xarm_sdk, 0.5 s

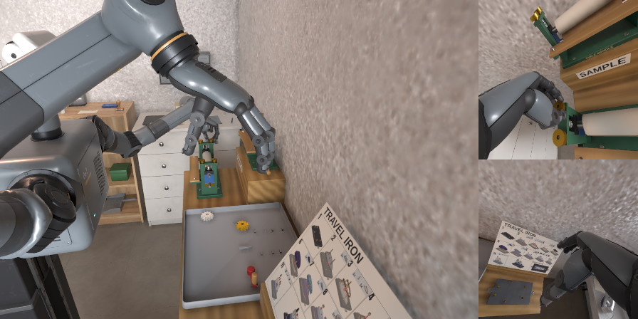R 412 -331 590, 0 0 -100, 91 -42 0, 96, tips 17 -13 122, 29 106 123, 6 107 125, -18 107 121. L 517 683 197, -1 0 -100, -95 -32 1, 15, tips 18 -32 122, 25 -64 124, 6 -63 124, -13 -41 58. Base. Camera 339 -730 775, 20 88 -44, 97 -22 1
right.set_servo_cartesian([411.8, -330.8, 590.2, -179.8, -0.2, 65.0])
right.set_gripper_position(850)
right.move_thumb(16.8, -12.7, 121.9)
right.move_index(29.1, 106.0, 123.5)
right.move_middle(5.6, 107.0, 124.6)
right.move_ring(-18.0, 106.8, 121.1)
left.set_servo_cartesian([516.5, 683.3, 196.7, 179.2, 0.1, -71.5])
left.set_gripper_position(134)
left.move_thumb(17.7, -31.9, 122.3)
left.move_index(25.1, -63.9, 123.9)
left.move_middle(5.6, -63.4, 123.8)
left.move_ring(-13.4, -40.9, 58.0)
base.move(0.0, 0.0, 0.0)

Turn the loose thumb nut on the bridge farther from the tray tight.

right.set_servo_cartesian([412.5, -330.8, 589.9, -179.8, -0.1, 65.0])
left.set_servo_cartesian([516.6, 684.9, 197.6, 179.7, -0.2, -109.0])
left.set_gripper_position(166)
left.move_thumb(17.7, -30.4, 122.4)
left.move_index(25.1, -66.3, 124.0)
left.move_middle(5.6, -64.4, 123.8)
left.move_ring(-13.2, -40.5, 58.4)
